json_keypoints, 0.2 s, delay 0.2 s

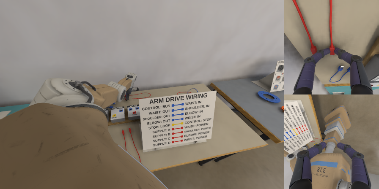R 315 -299 1224, -20 36 -91, -57 -80 -19, 28, tips 0 -23 146, 0 22 146. L 350 626 836, -24 14 -96, -52 -86 1, 7, tips 0 14 146, 0 -10 146. Base. Head 50 44. Camera 69 62 1470, 46 56 -69, 77 -64 0
{"right": {"points": [339.3, -342.5, 1333.2, 328.8, -279.7, 1228.6, 301.2, -318.5, 1219.3], "thumb": [0.0, -22.9, 146.1], "index": [0.0, 22.2, 146.4]}, "left": {"points": [379.4, 609.5, 951.2, 343.4, 614.8, 836.0, 357.3, 637.9, 835.9], "thumb": [0.0, 13.6, 145.6], "index": [0.0, -10.0, 145.8]}, "base": [0.0, 0.0, 0.000], "head": [0.874, 0.759]}

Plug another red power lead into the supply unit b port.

{"right": {"points": [339.5, -340.6, 1333.8, 329.0, -278.1, 1229.1, 301.6, -316.8, 1219.9], "thumb": [0.0, -22.8, 146.1]}, "left": {"points": [379.5, 610.5, 951.5, 345.7, 619.3, 836.3, 356.1, 636.4, 836.3], "thumb": [0.0, 3.4, 141.0], "index": [0.0, 3.0, 139.4]}, "base": [0.0, 0.1, 0.000], "head": [0.871, 0.760]}
